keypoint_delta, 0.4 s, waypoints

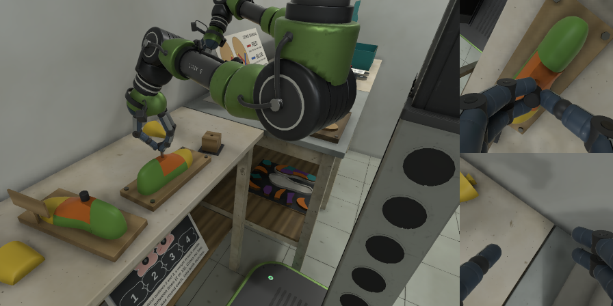R -106 289 1046, -50 86 11, -16 -21 96, 70, tips 0 -44 146, 12 43 147, -12 43 147. L -159 373 609, 17 99 1, -99 17 0, 3, tips 0 10 143, 12 -9 145, -12 -10 146. Base. Camera 1312, 3 54 84, 100 -5 0

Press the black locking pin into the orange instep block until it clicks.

R499500500500501496499499505t500500500i500500500m500501500 L501520500504500498495501498t500475486i500521489m500523489 B500500500
